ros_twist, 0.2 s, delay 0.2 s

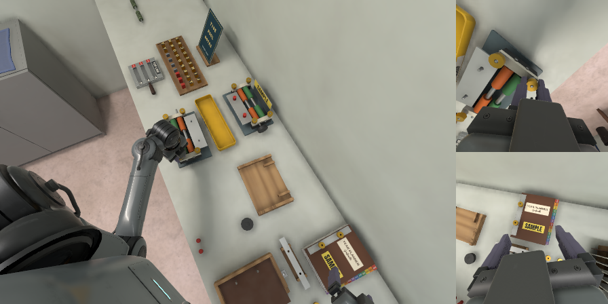R 330 -300 202, 57 0 -82, 0 -100 0, 94. L 298 384 77, 0 0 -100, -100 -6 0, 22. Base. Head 42 69. Camera 202 37 901, 27 24 -93, 66 -75 0

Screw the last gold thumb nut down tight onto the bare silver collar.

right_twist: {linear: {x: 0.000, y: 0.000, z: 0.000}, angular: {x: 0.00, y: 0.00, z: 0.00}}
right_gripper: {position: 0.094}
left_twist: {linear: {x: 0.002, y: 0.000, z: 0.000}, angular: {x: 0.00, y: 0.00, z: -0.35}}
left_gripper: {position: 0.000}
cmd_vel: {linear: {x: 0.000, y: 0.000}, angular: {z: 0.00}}
head: {pan: 0.00, tilt: 0.00}
